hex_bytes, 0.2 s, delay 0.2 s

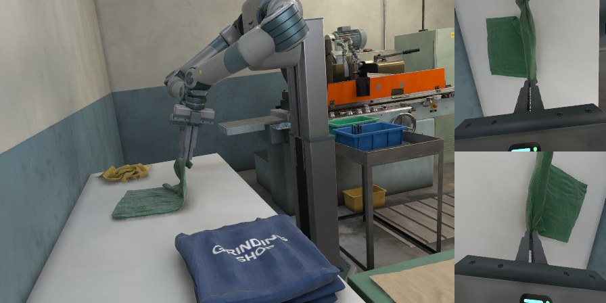R -222 336 1416, -23 96 -16, -94 -26 -21, 6. L -166 279 1176, -28 96 4, 94 26 23, 4. Base. Camera 1287, -3 23 97, 99 11 0

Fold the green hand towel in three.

7EE6B18AA83E7F4809F717F396F8B87D98047FFFB2800800800
